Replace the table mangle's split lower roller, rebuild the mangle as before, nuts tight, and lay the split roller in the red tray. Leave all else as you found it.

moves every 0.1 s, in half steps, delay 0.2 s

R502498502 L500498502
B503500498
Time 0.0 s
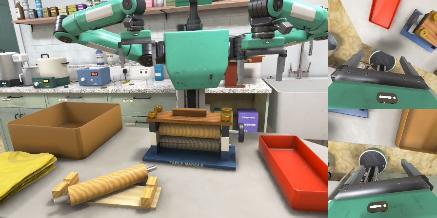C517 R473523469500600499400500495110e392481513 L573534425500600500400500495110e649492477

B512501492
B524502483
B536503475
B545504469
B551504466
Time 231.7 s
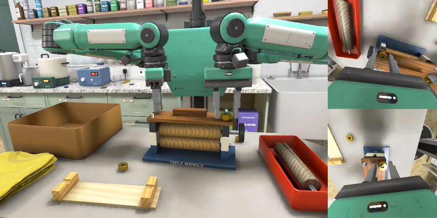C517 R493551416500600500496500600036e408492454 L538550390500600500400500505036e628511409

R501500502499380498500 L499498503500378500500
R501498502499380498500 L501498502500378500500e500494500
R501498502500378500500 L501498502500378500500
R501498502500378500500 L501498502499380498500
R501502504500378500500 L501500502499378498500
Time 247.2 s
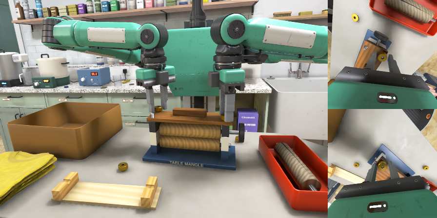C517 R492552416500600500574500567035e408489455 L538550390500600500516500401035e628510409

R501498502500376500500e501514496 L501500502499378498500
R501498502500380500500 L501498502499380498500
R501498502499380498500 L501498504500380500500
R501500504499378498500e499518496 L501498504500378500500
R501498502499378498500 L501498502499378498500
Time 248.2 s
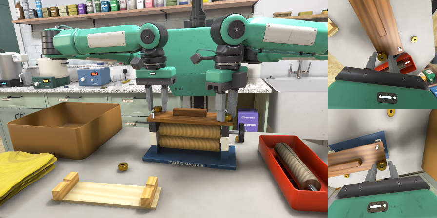C517 R492552416500600500400500509035e407498453 L538550390500600500562500579035e629507410

R499500503499378498500 L501498502500426500500
R501498502500388500482
R501498504500428500500 L501498504500496500500
hold
hold
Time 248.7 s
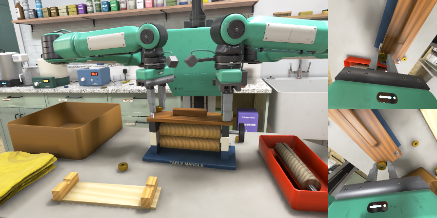C517 R493552416500600500436500423025e407501453 L538550390500600500511500599025e629506410

R499498503500500500500 L501498504500500500490
hold
R500498500500500500490
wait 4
R499498503500536500500e499492503
R499498503500572500500 L501498504500508500500
R501498502501590502500 L501498504500536500500
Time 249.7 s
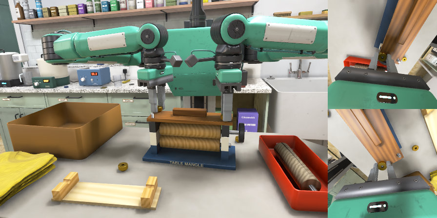C517 R492552416500600500439500421025e407501453 L538550390500600500511500599025e629506410

R498498501501586502500 L501498504500564500500
R501498502500486500500 L501498502500490500500
hold
hold
hold
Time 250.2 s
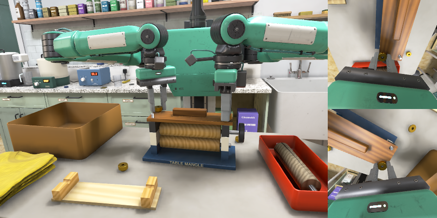C517 R493552416500600500415500448025e407501453 L538550390500600500518500598025e629506410

hold
R501498502500512500500 L501498502500524500500
R501498502500524500500e502492499 L501498502500544500500
R501498502500524500500 L501498502500536500500
L501498502500514500500
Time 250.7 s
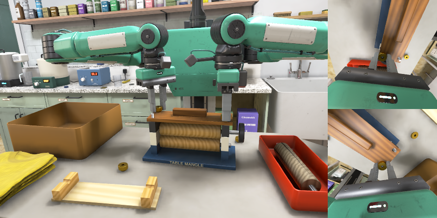C517 R493552416500600500413500450025e407501453 L538550390500600500528500596025e629506410

hold
hold
L501498504500534500500
L501498504500562500500
L501498504500550500500
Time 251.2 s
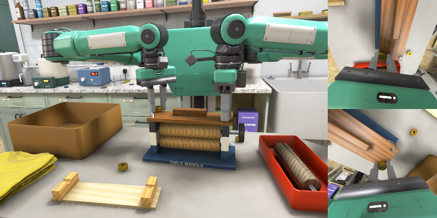C517 R493552416500600500410500456025e407499453 L538550390500600500539500592025e629507410

hold
hold
hold
L501498504500526500500
L501498504500546500500
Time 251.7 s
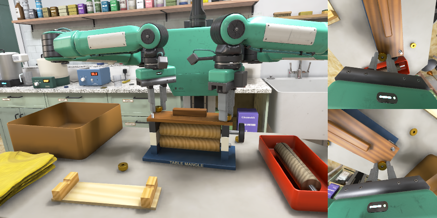C517 R493552416500600500410500456025e407499453 L538550390500600500563500578025e628507410

L501498504500538500500
hold
hold
hold
R501498502500502500517 L501498504500504500517
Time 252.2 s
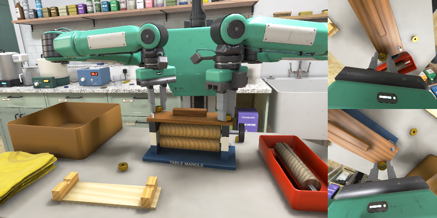C517 R493552416500600500410500456025e407499453 L538550390500600500578500563025e628507410

hold
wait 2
L501498502
R501496502 L501496502
R501486504 L501486502
R501474504 L499474503
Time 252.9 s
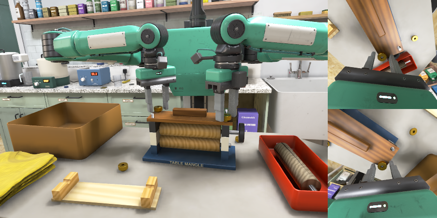C517 R493552416500600500410500457042e407499453 L538550390500600500579500562042e629507410

R494468496 L504468511500498500500
R484466485500502500500 L512466523500494500500
R469474466500506500500 L526476544500490500500
R453488447500510500500 L540488564500486500500
R444504433500512500500 L549504578500482500500
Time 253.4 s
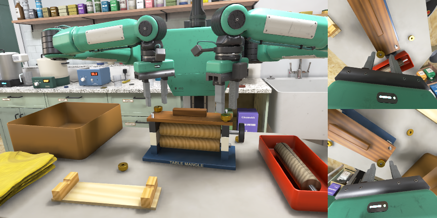C517 R490545414500600500409500458042e407497454 L540544393500600500577500564042e631504411

R438518429500512500500 L551516584502480499500
R439532430500512500503e493516505 L549532583502482499500
R446546437498512501500 L546546575502484499500e549520523
R453562445498510501500 L541564566502484499500e542526521
R464578458498506501500 L531578552500488500500
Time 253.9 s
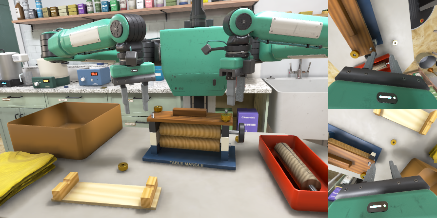C517 R477548398500600501406501467043e404500456 L551547411500600499567501574042e643506415

R475586471498504501500 L520584538500492500500
R485584482498504501500 L513582523
R493570492 L507570513502498499500
R497548499 L503548508
R501528502 L502528506
